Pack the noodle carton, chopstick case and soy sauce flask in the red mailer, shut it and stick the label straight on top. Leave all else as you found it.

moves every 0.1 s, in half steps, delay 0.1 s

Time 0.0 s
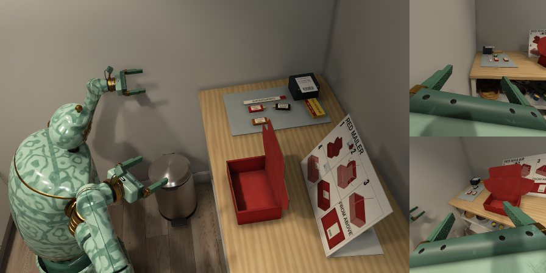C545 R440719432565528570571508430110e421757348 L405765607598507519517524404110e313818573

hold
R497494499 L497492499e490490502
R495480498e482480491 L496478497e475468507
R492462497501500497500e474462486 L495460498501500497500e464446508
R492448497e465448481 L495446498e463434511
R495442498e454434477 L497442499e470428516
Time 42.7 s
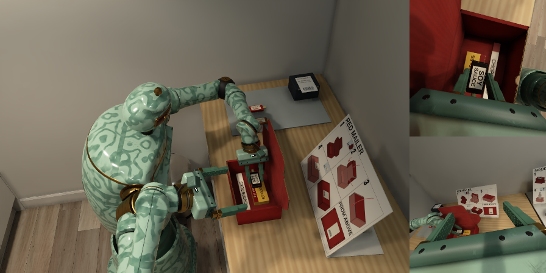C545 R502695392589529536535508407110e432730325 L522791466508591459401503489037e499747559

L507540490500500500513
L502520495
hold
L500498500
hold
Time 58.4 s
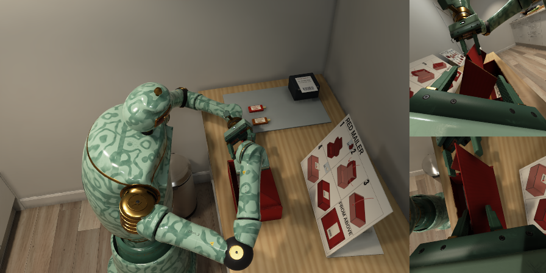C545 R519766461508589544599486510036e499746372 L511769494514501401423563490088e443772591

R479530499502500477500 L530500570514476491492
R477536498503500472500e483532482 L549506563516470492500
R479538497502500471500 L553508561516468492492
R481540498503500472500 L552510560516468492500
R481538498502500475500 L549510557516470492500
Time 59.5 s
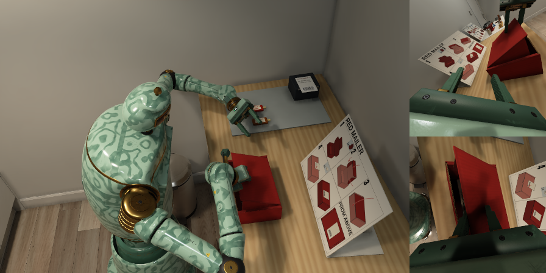C545 R512778461539579547587452509034e493755366 L526771518548517414435573478064e435759598

L499500498
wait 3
R484510499497500512529 L523504525507488497492
R470516497496500520539 L544508552514474493484e499466512
R471522496498500519500 L551508562518468492500
R477530498499500512500 L549506563518468492492
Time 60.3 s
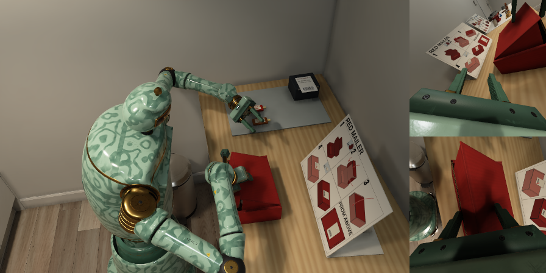C545 R508780460533583546591459509073e493756366 L532772526559521422440576476048e435756599

R484536499 L549506563518468492500
R489534501 L549508561516468492492
R494524501 L536506545513476494500
R497516499 L523502529507484497500
R497510499 L515502522505488497500
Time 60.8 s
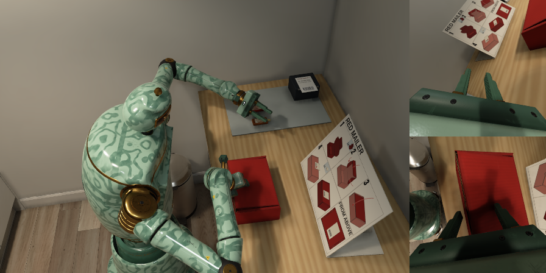C545 R505788460530584546592462509073e491761365 L544774540578526443452584473032e437745601

R497508499 L514502520505490497500
R497508499 L515500517505492497500
R497510499 L512500516505492497500
R497510499e496504500 L512500521505490497494e510472502
R497508499e496508500 L512500521504490498500e509476500
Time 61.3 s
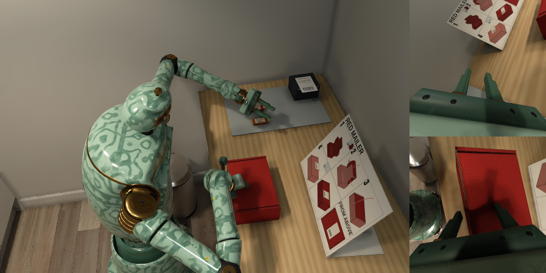C545 R505790460530584546592462509073e490762365 L548775545582527449456586474032e439741601

R498506501e498506501 L512500521504490498500e507484501
R498508501e498506501 L511504519505490497500e506488499
R498510501 L511502519505490497500
R498512501500500504500 L513502523506488499500
L514504520506490499500
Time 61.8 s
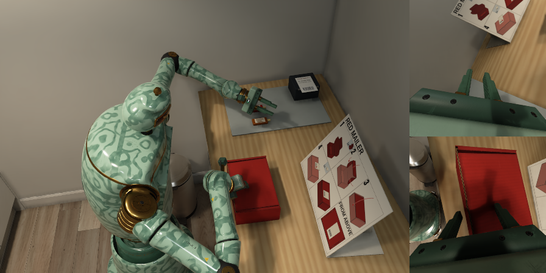C545 R505790460531583546591460509074e490763365 L551775550587526458460588473026e440738601

R500514500 L512504516506492499500
L509502514504494500500
L505502506502496499500
hold
R498514501 L500500500
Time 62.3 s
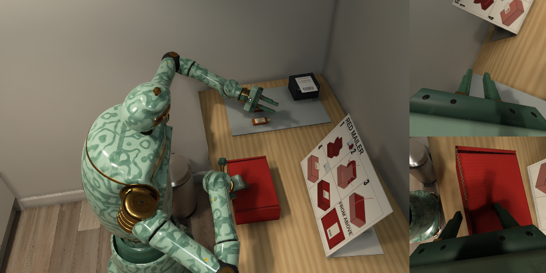C545 R505790460532583547591460509074e489763364 L553776553589527464463589475026e441738601

hold
hold
R496486500 L522502527505486497500
R493458499497500508496 L542506556513474494500
R498434496 L546506565516470492500
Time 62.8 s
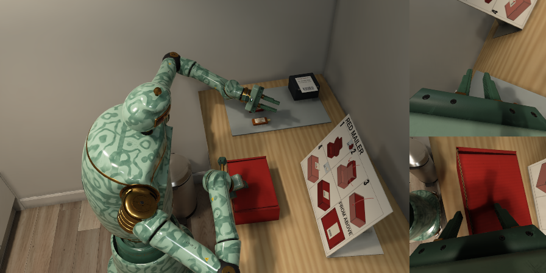C545 R505786460530584546592462509070e491760365 L558777559593527473467591475026e443739601

R506430489497500504464 L545504567518468492500
R535442470494502507500 L545504567518466492500
R567452451490502511460 L546506569519466493500
R580458440488502512500 L545506567519466493500
R578460444489504510500 L542504566518466492500
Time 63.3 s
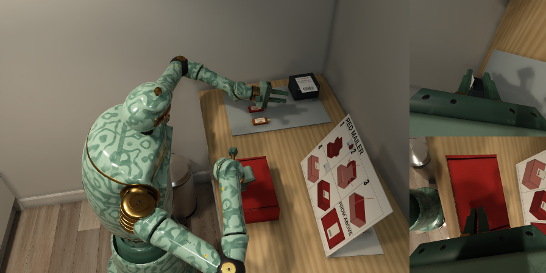C545 R514772452525588541594468510000e493750363 L569778575597522502478596482026e450743599

R547476465494502505500 L542502566518466492500
L538502562516468492500
R502498499 L523502540511480495500
R500498500500502500500
L499498503
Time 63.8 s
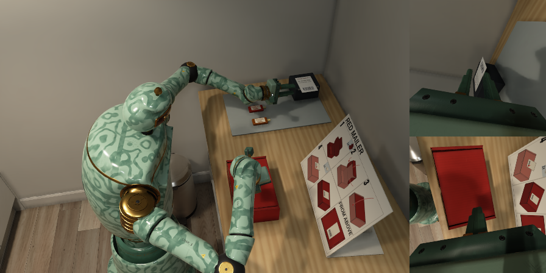C545 R523768446522590537596472510000e492744360 L578779589595515527487599491026e459748595

R497500499500500500500
L503502501500498500500
L516514506
L531526510e532512483
L539530513
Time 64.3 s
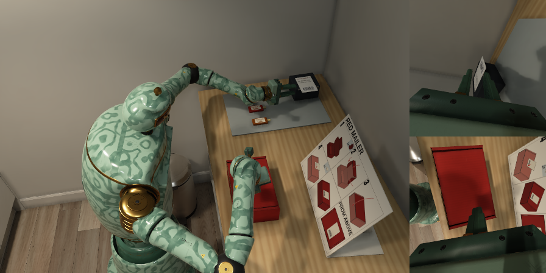C545 R522768446522590537596473510000e492744360 L580781589595515528487599491026e461750594

L539524513500498500500
L536518510
L533508509
L531504510
L528502509
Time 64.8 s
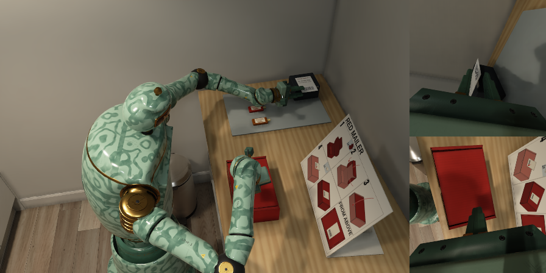C545 R522768446522590537596473510000e492744360 L592786593595515529487599491026e471754587

L516500506
hold
hold
L500498500500500500474
L500498500
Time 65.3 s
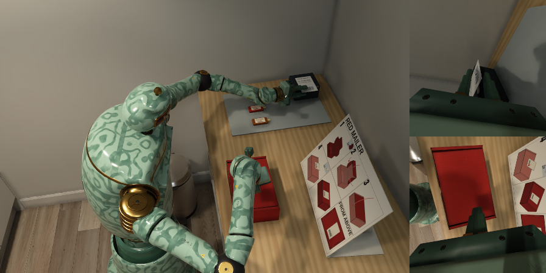C545 R522768446522590537596473510000e492744360 L594786594595515529487599491009e473754585

hold
hold
hold
hold
L498474501
L497448504
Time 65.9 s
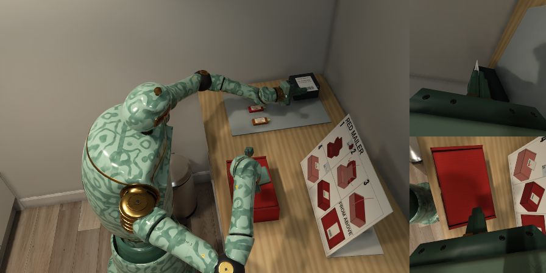C545 R523768446522590537596473510000e492744360 L594786594595515529487599491000e473754585

L496434506
L495434504
L493440494500504500500
L486446480496510500500
L469462448493518503500
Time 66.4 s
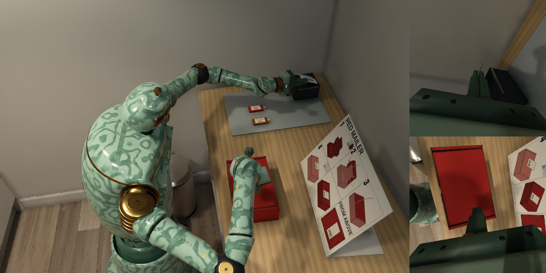C545 R523768446522590537596473510000e492744360 L593771594595515528487599491000e471746589

L455480417491528504500
L447488401489534505500
L446494399487534506500
L448496398487534506500e466482516
L447496397487534506500e473480513
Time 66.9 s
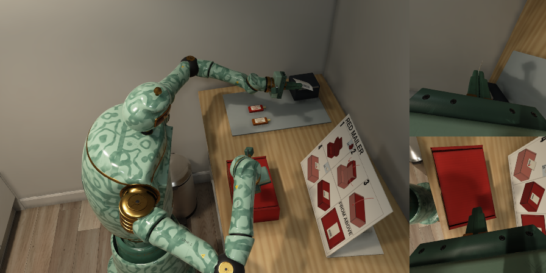C545 R522768446522590537596473510000e492744360 L582766573598520503480597486000e460741596

L445496396487536506500e476480511
L444498398487534506500e480480509
L443496397487534506500e486484504
L443496397487536506500e489482505
L441496397487536506500e496480502
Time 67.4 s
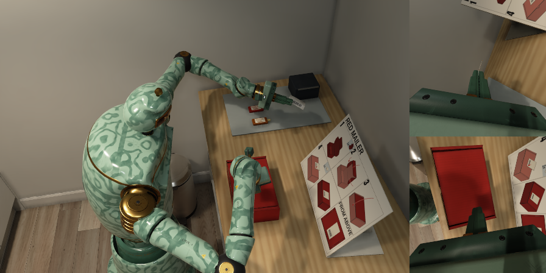C545 R523768446522590537596473510000e493744360 L567765546593524471470594483000e454736598

L442498399487536506500e504486498
L441494397487534506500e509490496
R498500501 L440496400487534506500
L440496400487536506500
L440496400488536508500
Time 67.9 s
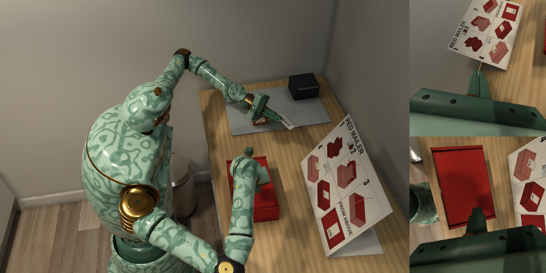C545 R522768446522590537596473510000e492744360 L551763520578523442460590483000e455733598

L437494399488534508500
L437492399487534506500
L439492403487534506500
L437494404487536506500
L437492404487534506500
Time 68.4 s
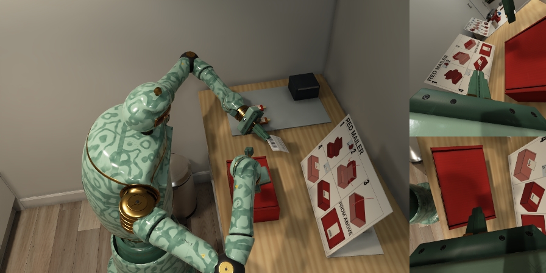C545 R523768446522590537596473510000e493744360 L533762490551519416449585488000e465737594

L438492405487534506500
L438492405487534506500
L441494411487532506500
L462496447493520503500
L485498483
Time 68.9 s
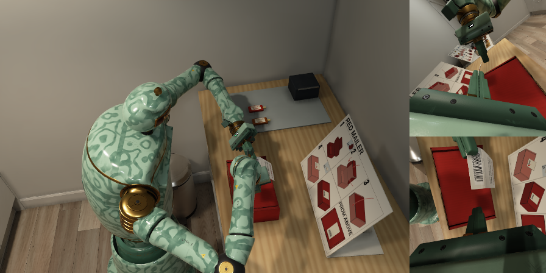C545 R523768446522590537596473510000e493744360 L519760468526511404442581494000e476744586

hold
hold
L500516496
L498534490498500501500
L495540489499500507500
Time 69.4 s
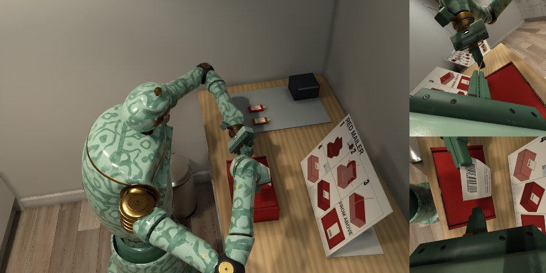C545 R522768446522590537596473510000e492744360 L517762465522511403441581495000e477745585

L489536492499500516500
L484528494497500528500
R499500503 L483520497498500534500
R508512521 L486518498496500535500
R517524541500502500500 L488518499497500537500
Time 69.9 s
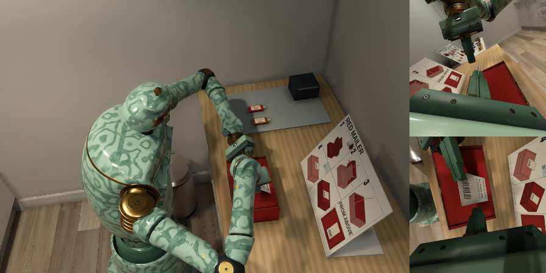C545 R523768446522590537596473510000e493744360 L514770463520513403427568494000e478750583

R519530551 L494518501497500537500
R517530551 L496516500497500537500
R514532544e515524542 L496516500497500537500
R512536534500502500500 L498516501497500532500
R508540521 L498510501499500521500
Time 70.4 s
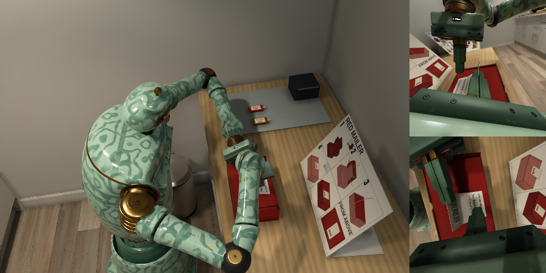C545 R527776458522590537596473509000e498748371 L512775463515516403408540492000e479749583

R502540508
R500534500
R499528498
R498516501
hold
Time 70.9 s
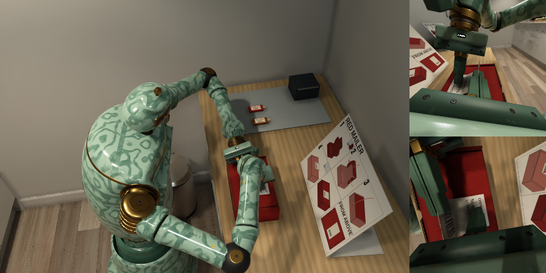C545 R528785461523590537596473508000e497754373 L512777463514517402405531492000e479749582

hold
hold
L500498500498500501513
hold
hold
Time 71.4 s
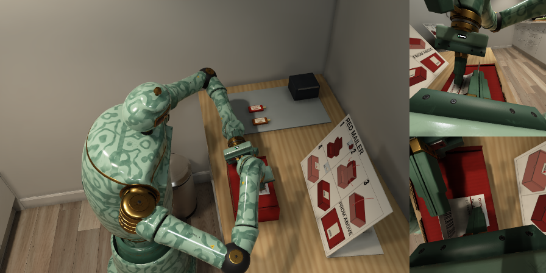C545 R528786461523590537596472508000e497754373 L512777463514516402405531491011e479749582

hold
L499496512
R498508501 L495492531
L492488550
L491484555
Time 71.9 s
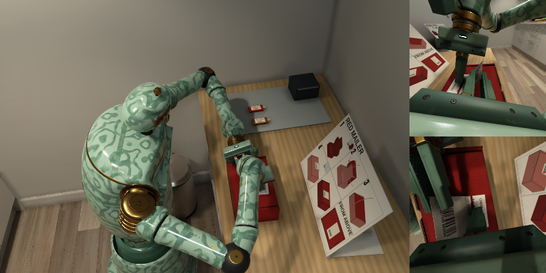C545 R528786461523590537596472508000e497754373 L512776466514516402405531491013e477748584

R500498500 L491478557500502500512
R499482498 L491468566
R486474498 L489458576500502500519
R463482497 L487452581
R454498495 L487452581500500500512
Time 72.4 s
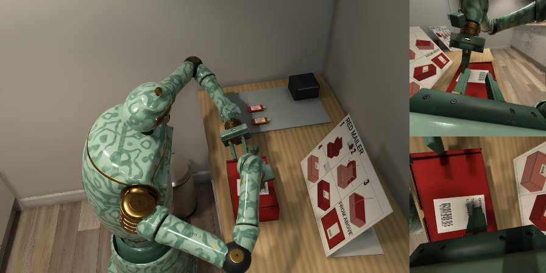C545 R527783461522590536596473508000e498752373 L510769483514516402405531492036e463740595

R458510495 L488454578
R472518497500500500500 L490454578500502500512
R488522499 L491452579
R496518500 L491464562
R498510501 L494482529
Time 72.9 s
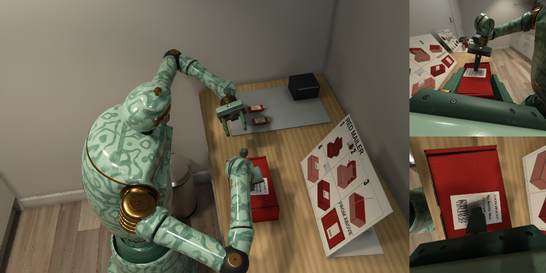C545 R519786460523590537596472508000e496754370 L507756505514516402405530492060e442735601

R498500501
R497482499
R484474499
R463482497e499500498
R454498497
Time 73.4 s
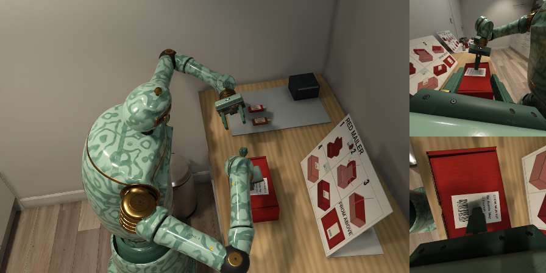C545 R518783460523590536596473508000e496752370 L507754509513516402405530492060e439735602

R461510496
R474518497
R488524499
R496520500
hold
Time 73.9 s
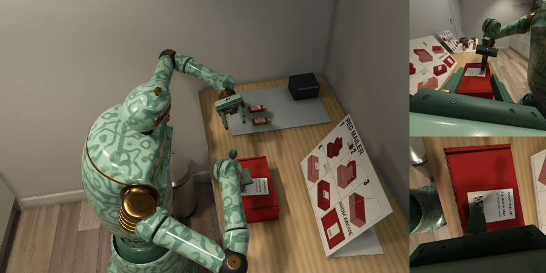C545 R510786459523590537596473508000e495755369 L506754509513516402405530492060e439735602

hold
hold
hold
R499482498
R497454495498500501515
R495436476
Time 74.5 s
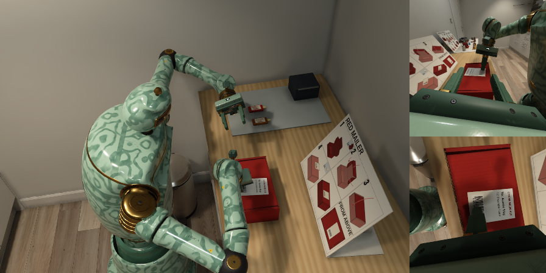C545 R510782459523590536596473508000e496753369 L507754508513516402405530492060e439735602

R491438453500500500537
R491442434
R489448424500500500540
R488448417500500500540
R487448416500500500540
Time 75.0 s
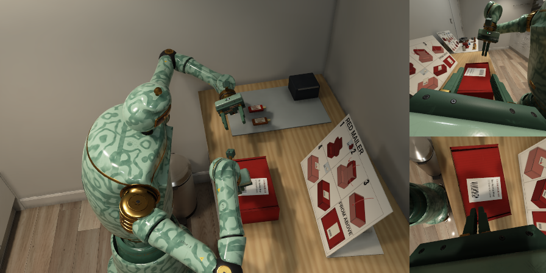C545 R507768444523590537596472508021e491745358 L506754509513516402405530492060e439735602

R487450416498500501540
R489454424498498501535e446480446
R492470451
hold
hold
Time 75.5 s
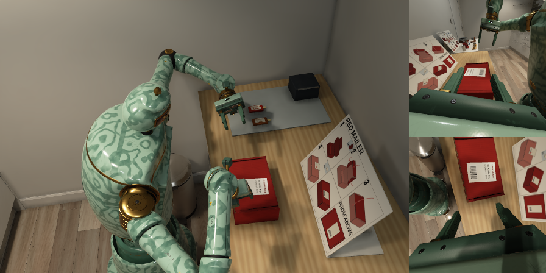C545 R505757426523590537596472508080e477739343 L506754508513516402405531492060e439734602

R500500500
hold
hold
hold
hold
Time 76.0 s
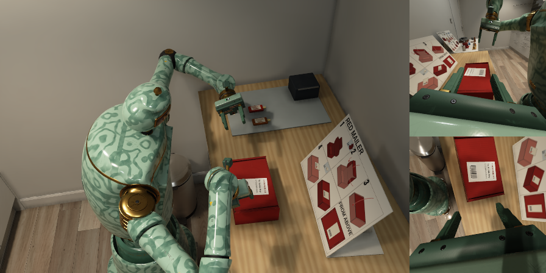C545 R505757426523590536596472508080e477739343 L506754508513516402405530492060e439734602

hold
hold
hold
hold
hold
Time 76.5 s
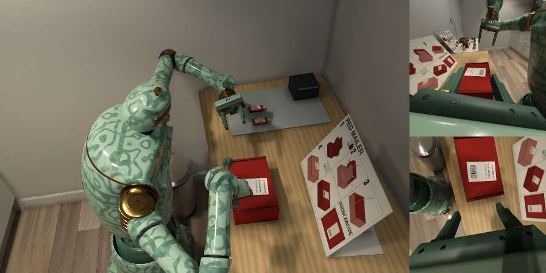C545 R505757426523590536596472508080e477739343 L506754508513516402405530492060e439734602

done
